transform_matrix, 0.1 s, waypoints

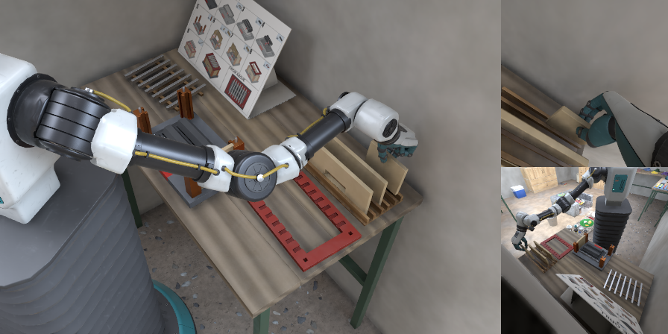R 506 -660 129, 0 0 -100, 86 -51 0, 8, tips 15 36 124, 24 59 125, 7 59 126, -10 41 62, -21 40 56. Base. Camera -413 -680 1071, 60 26 -76, 40 -92 0
matrix: 0.507 0.862 0.002 0.506 0.862 -0.507 0.000 -0.660 0.001 0.002 -1.000 0.129; gripper: 0.008; thumb: 0.015 0.036 0.124; index: 0.024 0.059 0.125; middle: 0.007 0.059 0.126; ring: -0.010 0.041 0.062; little: -0.021 0.040 0.056
base: 0.000 0.000 0.000

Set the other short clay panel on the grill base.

matrix: 0.508 0.862 0.003 0.507 0.862 -0.508 0.002 -0.649 0.003 0.002 -1.000 0.204; gripper: 0.000; thumb: 0.016 0.047 0.121; index: 0.023 0.053 0.124; middle: 0.006 0.052 0.123; ring: -0.010 0.041 0.058; little: -0.021 0.041 0.053
base: 0.000 0.000 -0.001
